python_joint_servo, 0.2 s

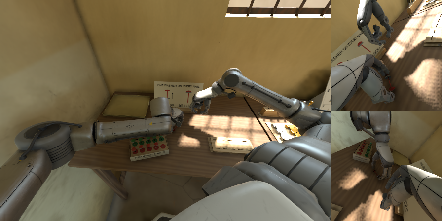R joints -18 72 23 125 99 -71 -21, 419 -468 918, -8 8 -99, 72 70 0, 5, tips 17 36 122, 19 66 124, 7 47 80, -11 44 71. L joints 81 -1 -86 89 49 -52 49, 455 -346 854, 0 0 -100, -34 94 0, 57, tips 13 -14 134, 25 -88 135, 7 -88 135, -11 -43 71. Torso joints 682. Base. Head -34 43. Camera 122 -51 1386, 60 -41 -68, -57 -82 0
right.servo_j([-0.311, 1.265, 0.408, 2.182, 1.719, -1.238, -0.360])
right.gripper.move(0.005)
right.move_thumb(0.017, 0.036, 0.122)
right.move_index(0.019, 0.066, 0.124)
right.move_middle(0.007, 0.047, 0.080)
right.move_ring(-0.011, 0.044, 0.071)
left.servo_j([1.419, -0.020, -1.504, 1.557, 0.852, -0.908, 0.852])
left.gripper.move(0.057)
left.move_thumb(0.013, -0.014, 0.134)
left.move_index(0.025, -0.088, 0.135)
left.move_middle(0.007, -0.088, 0.135)
left.move_ring(-0.011, -0.043, 0.071)
torso.move(0.682)
base.move(0.000, 0.000, 0.000)
head.move(-0.601, 0.750)

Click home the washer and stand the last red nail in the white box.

right.servo_j([-0.311, 1.266, 0.410, 2.182, 1.721, -1.239, -0.359])
right.move_thumb(0.017, 0.035, 0.122)
right.move_middle(0.007, 0.047, 0.079)
right.move_ring(-0.011, 0.044, 0.072)
left.servo_j([1.423, -0.023, -1.524, 1.548, 0.845, -0.893, 0.874])
left.move_thumb(0.012, -0.014, 0.134)
